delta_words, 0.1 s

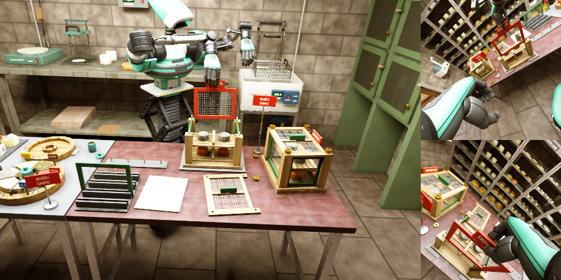R 37 400 1329, 1 100 -4, 14 -4 -99, 3, tips 15 35 124, 21 54 126, 4 53 125, -12 50 122, -27 50 109. L 210 382 1714, 0 100 0, -11 0 99, 32, tips 15 -24 124, 21 -70 125, 4 -70 125, -13 -71 122, -28 -73 109. Base. Camera 766, 2 47 88, 100 -3 0

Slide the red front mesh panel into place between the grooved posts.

R down 8 close 3t500514496i499491496m501498499r500498499l500500500 L right 0t500500500i500499500m500500500r500500500l500501500
